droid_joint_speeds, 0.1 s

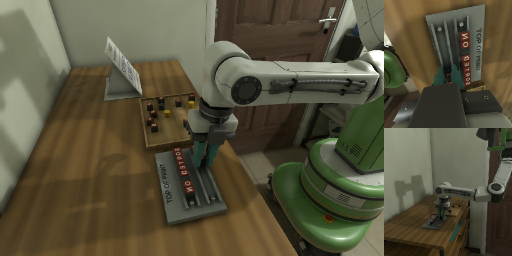R joints -83 55 82 87 -54 -86 -94, 768 266 46, 16 1 -99, 98 7 16, 19. Torso joints 532. Base. Camera 863 634 412, -15 -79 -59, -98 18 0

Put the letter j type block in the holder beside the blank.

[0.27, 0.08, -0.07, -0.30, -0.09, -0.19, -0.01, 0.86, 0.000, 0.000, 0.000, 0.00]
